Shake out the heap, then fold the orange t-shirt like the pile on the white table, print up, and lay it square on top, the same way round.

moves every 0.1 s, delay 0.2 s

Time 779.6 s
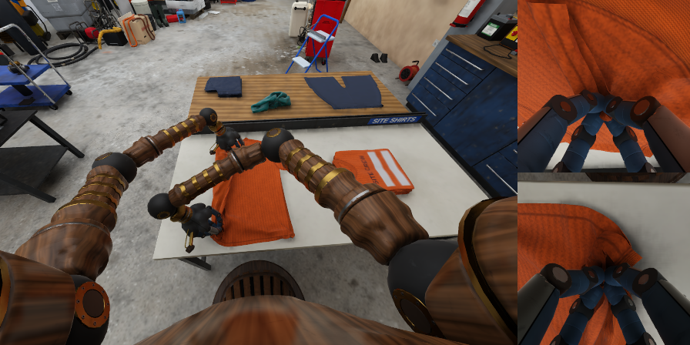C555 R454690306542591504429530564003t500488679i512502681m502510680r486500679e517598341 L472688415542591504410542491002t500509680i511501680m499487680r485499680e389607324 E495555

R504499500t500487501i513498499m498515500r488500501
R503498500501500501500t500493503i509499501m498510502r493500503
R502495499500500504500t500495501i507500502m499508502r494500502
R502491498499500507500t500494500i508500501m500508501r493500500
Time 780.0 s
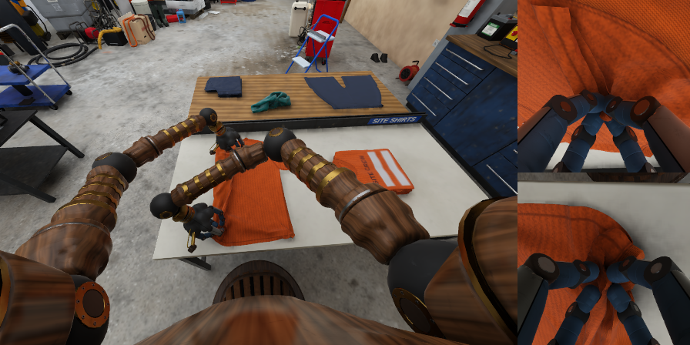C555 R455689306542591504429530564026t500476679i522500678m500522678r477500678e518598342 L472688415542591504410542491002t500509680i511501680m499487680r485499680e389607324 E495555

R502487498499500508500
R501485498499500508500m500504500
R500485497499500508500
R499486496499500508500
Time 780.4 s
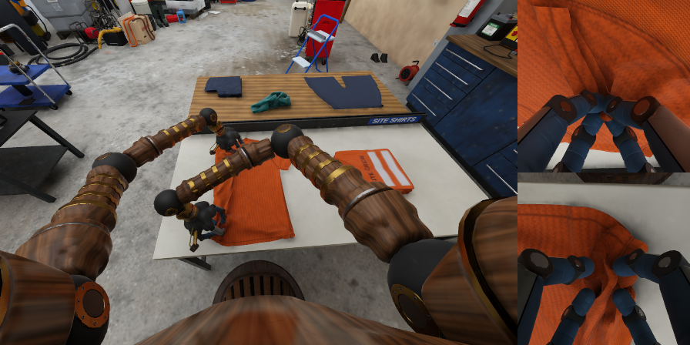C555 R455684305531595503426522564039t500471679i529500679m500530679r471500678e525597345 L472688415542591504410542491002t500509680i511501680m499487680r485499680e389607324 E495555

R499487496499500509500e519496507
R498489494499500510500e519497506
R496491491499500511500e518501504
R494492489499500511500
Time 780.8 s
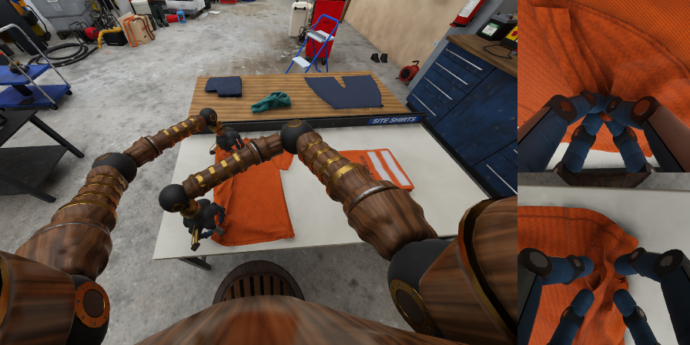C555 R454680304520598502424514563040t500471679i530500679m500530679r470500679e531595347 L472688415542591504410542491002t500509680i511501680m499487680r485499680e389607324 E495555

R493493488498500511500
R493494488498500510500
R496496492499500506500
hold
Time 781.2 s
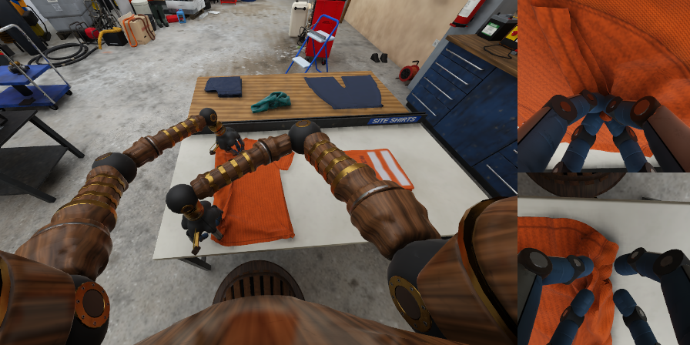C555 R449676299502600500422501563040t500471679i530500679m500530679r470500679e539597348 L471689415542591504410542491002t500509680i511501680m499487680r485499680e389607324 E495555

R501499499
R501499499
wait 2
R499509496
R497517493
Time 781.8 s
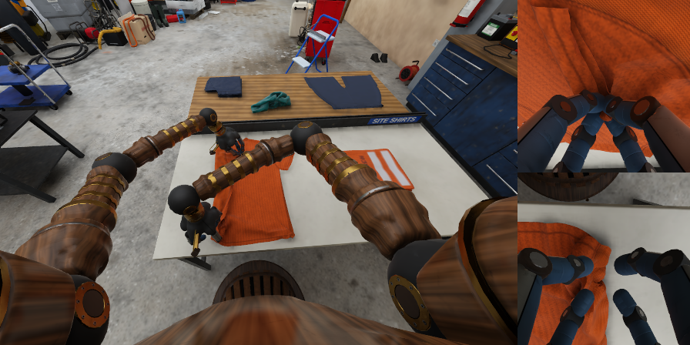C555 R449676298500600500422500563040t500471679i530500679m500530679r470500679e539598348 L471689415542591504410542491002t500509680i511501680m499487680r485499680e389607324 E495555

R497519491e495509496
R498518493e496507497
R499517495
R500516496
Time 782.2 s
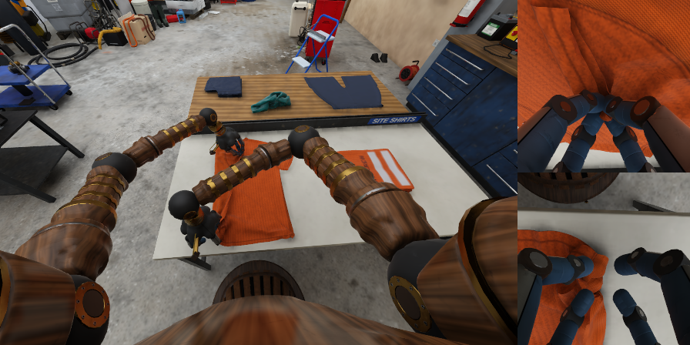C555 R447683296500600500422501563040t500471679i530500679m500530679r470500679e537602346 L471688415542591504410542491002t500509680i511501680m499487680r485499680e389607324 E495555

R501516498
R502515499
R503512499
R502509499
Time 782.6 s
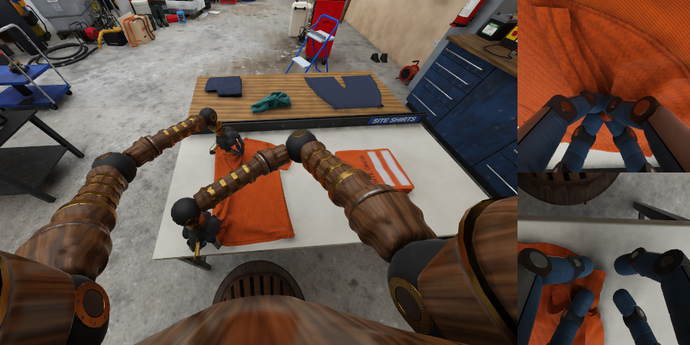C555 R447690295501600500422501563040t500471679i530500679m500530679r470500679e537606345 L471688415542591504410542491002t500509680i511501680m499487680r485499680e389607324 E495555

R502505499
hold
hold
Rt500503500i497500500m500497500r501500501
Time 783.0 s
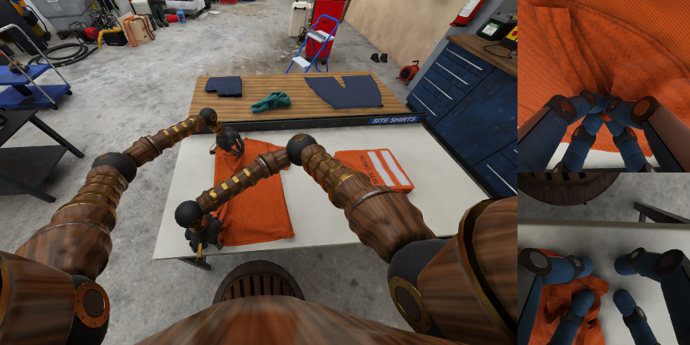C555 R447694295500600500422501563040t500471679i530500679m500530679r471500678e537607344 L471688415542591504410542491002t500509680i511501680m499487680r485499680e389607324 E495555

Rt500505500i495500500m500495500r504500501
Rt500505500i494500500m500495500
Rt500505500i494500500m500495500r505500500
Rt500505500i494500500m500495500r506500500
Rt500505500i494500500m500494500r506500500
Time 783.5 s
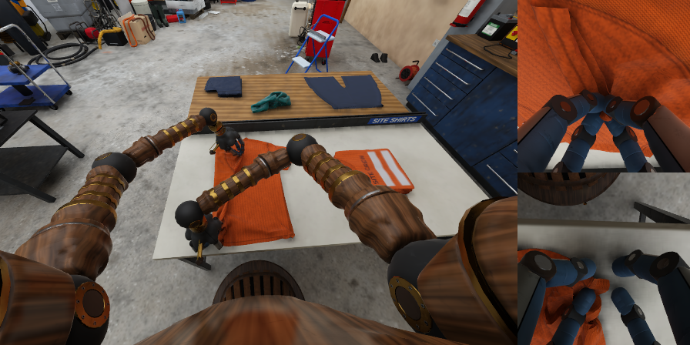C555 R447694295500600500422500563030t500476679i525500679m500525679r474500679e537607344 L471688415542591504410542491002t500509680i511501680m499487680r485499680e389607324 E495555

Rt500505500i494500500m500494500r506500500
Rt500505500i494500499m500494499r506500499
Rt500505500i493500499m500494499r507500499
Rt500505500i494500500m500494500r506500500
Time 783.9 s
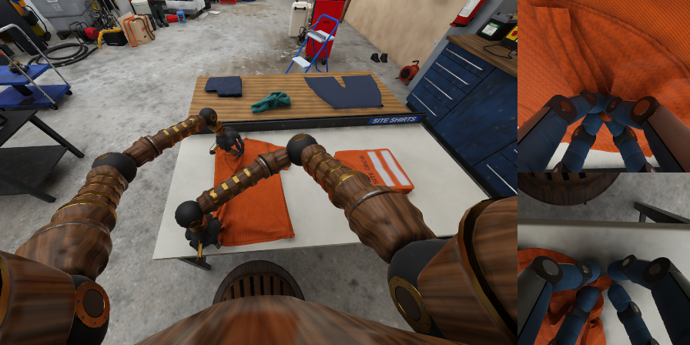C555 R447694295500600500422500563017t500482679i518500680m500519679r480500680e537607344 L471688415542591504410542491002t500509680i511501680m499487680r485499680e389607324 E495555

Rt500505500i495500500m500495500r506500500
Rt500506500i494500500m500495500r506500500
Rt500507499i494500499m500494499r508500498
Rt500508498i492500500m500494499r503499498
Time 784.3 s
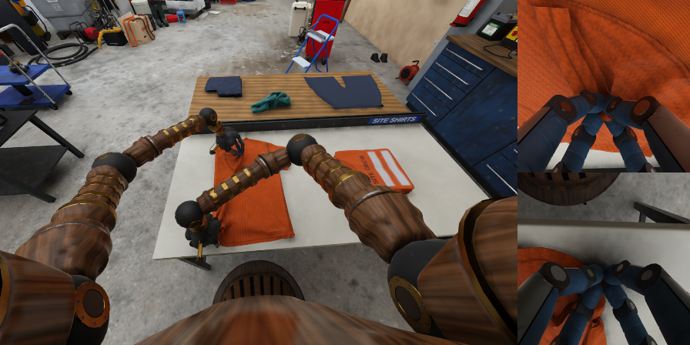C555 R447694295500600500422500563007t500487680i512500680m500513679r485501680e537607344 L471688415542591504410542491002t500509680i511501680m499487680r485499680e389607324 E495555

Rt500510499i491500500m501492501
Rt500504497i490500498m501491500
Rt500507496i491500497m501490498r506498498
Rt500520489i474500486m501475486r522498488
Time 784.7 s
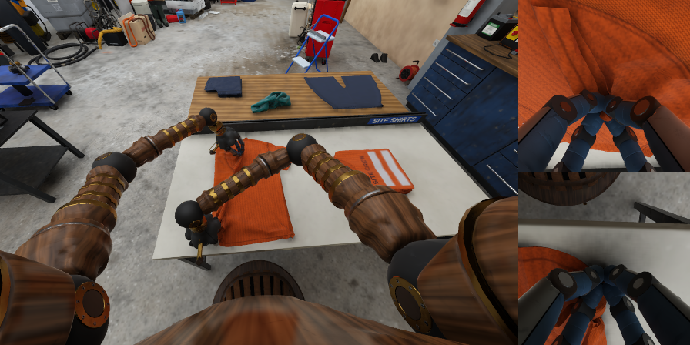C555 R447693295500600500422500563003t500489682i510500683m499512682r485502681e537607344 L471688415542591504410542491002t500509680i511501680m499487680r485499680e389607324 E495555

Rt500532480i458501471m502460470r537499474
Rt500539472i447501457m502450457r547499462
hold
Rm502451458
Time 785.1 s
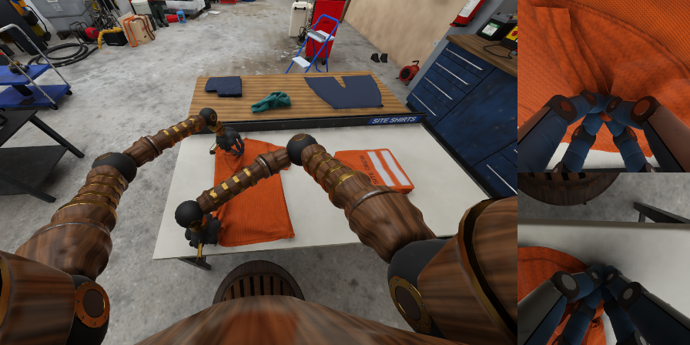C555 R447693295500600500422500563000t500490682i508500683m498508683r486503680e537607344 L471688415542591504410542491002t500509680i511501680m499487680r485499680e389607324 E495555

Ri448500458
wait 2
R499497498
R497493497
R496488495e493492501
R494485494
R493485493
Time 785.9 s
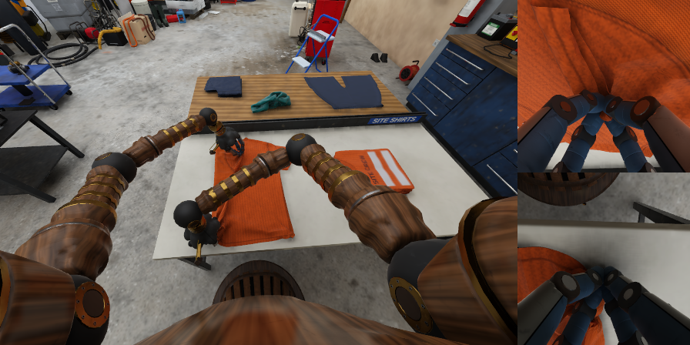C555 R446692294500600500423500563000t500491681i508500683m498508682r487503680e535605344 L471688415542591504410542491002t500509680i511501680m499487680r485499680e389606324 E495555

R493487492
R494490492
R495493493
R495495493
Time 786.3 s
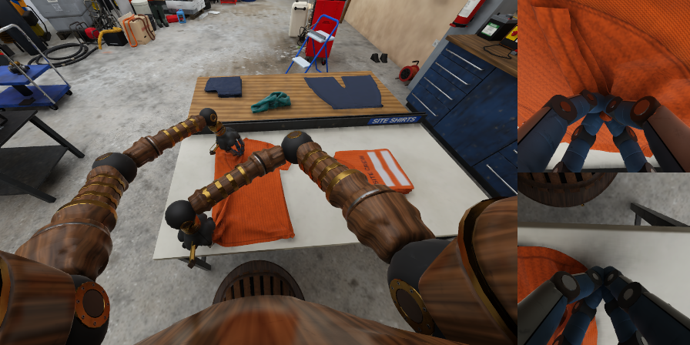C555 R443686291500600500423500563000t500491681i508500683m498508682r487502680e531604344 L472689415542591504410542491002t500509680i511501680m499487680r485499680e389607324 E495555

R495495492
R495496491
R495498492
R497499495
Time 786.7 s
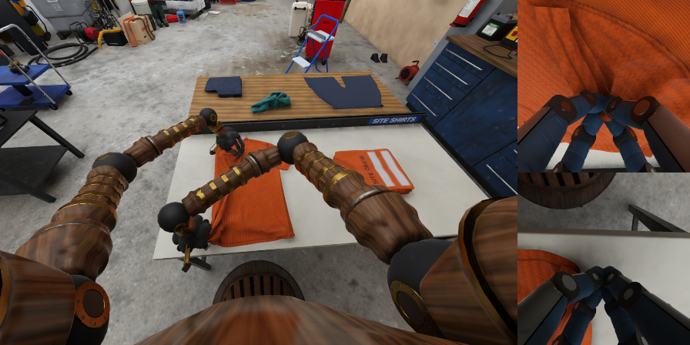C555 R441684289500600500422500563000t500491681i508500683m498508682r487502680e528604343 L472689415542591504410542491002t500509680i511501680m499487680r485499680e389607324 E495555

R500499498
hold
hold
hold
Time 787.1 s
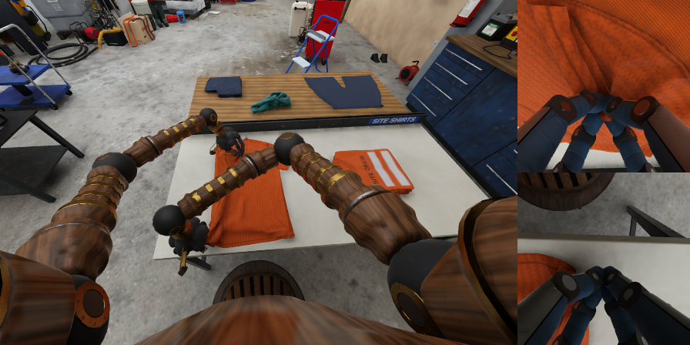C555 R439684287500600500422500563000t500491681i508500683m498508682r486502680e526604342 L472689415542591504410542491002t500509680i511501680m499487680r485499680e389607324 E495555

hold
hold
hold
hold
hold
hold
hold
Rm502452459
hold
Rr546499462
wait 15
R502492500501500499500
R502485500501500497500e495490503
R503483499500500497500e494488503
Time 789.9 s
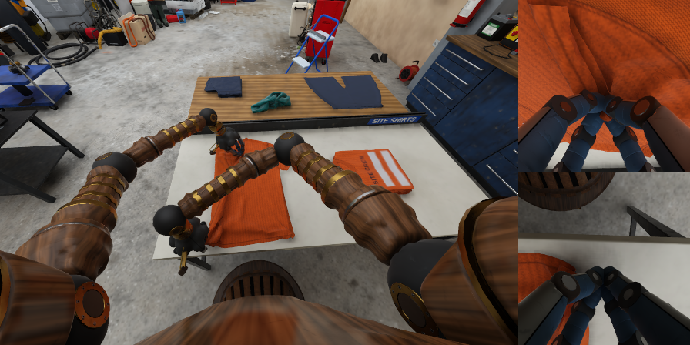C555 R439683287501600500422501563000t500491681i508500683m498507682r486501680e526603343 L472689415542591504410542491002t500509680i511501680m499487680r485499680e389607324 E495555

R505486499500500496500e496490503
R510488500501500495500
R513489500501500494500
R517491499501500493500
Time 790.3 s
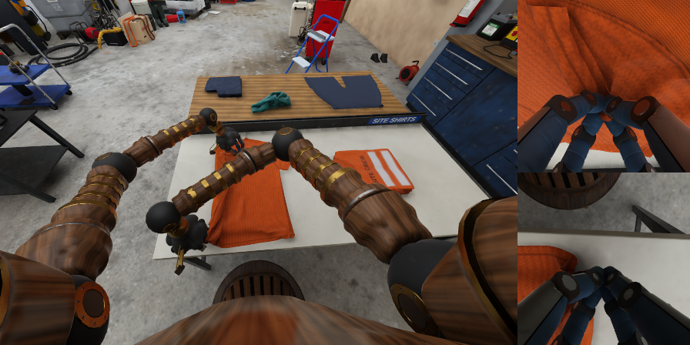C555 R441676287506600500423504563000t500491681i508500683m498507682r486501680e523598344 L472688415542591504410542491002t500509680i511501680m499487680r485499680e389607324 E495555

R519494499501501493500
R518499500500501493500
R517503501500500493500
R517505500501500494500e500498500
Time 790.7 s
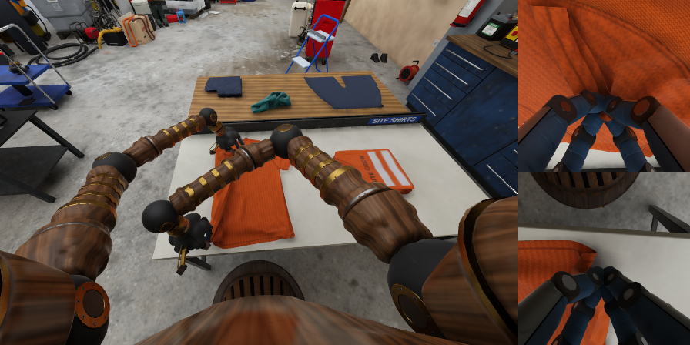C555 R449673288515599502424511564000t500491681i508500683m498507682r486501680e523597344 L472688415542591504410542491002t500509680i511501680m499487680r485499680e389607324 E495555

R516507500501500494500
R515509500501500494500
R513510499501500494500
R512511499501500493500
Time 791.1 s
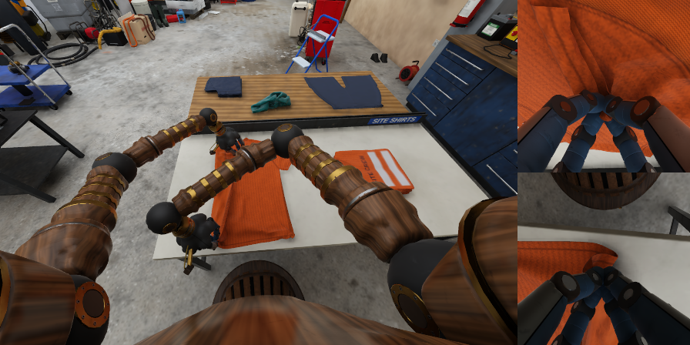C555 R456677288525597502425518564000t500491681i508500683m498507682r486501680e524598344 L472689415542591504410542491002t500509680i511501680m499487680r485499680e389607324 E495555

R510512499501500493500e495502498
R509514499501500494500e491494499
R508516499501500494500e488489499
R507517499500500494500e489495497
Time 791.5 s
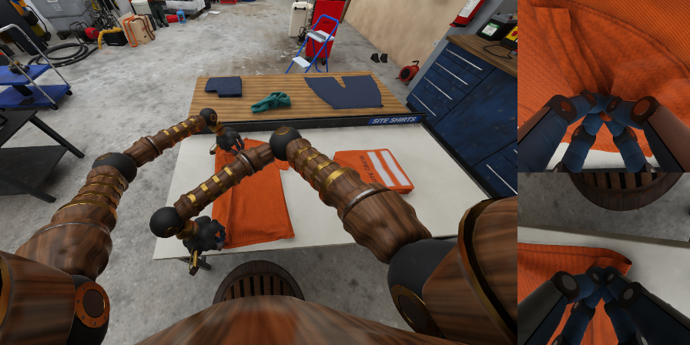C555 R460682288534594503427524564000t500491681i508500683m498507682r486501680e520598343 L472688415542591504410542491002t500509680i511501680m499487680r485499680e389607324 E495555

R506517499500500495500
R504511499500500497500
hold
R501499499
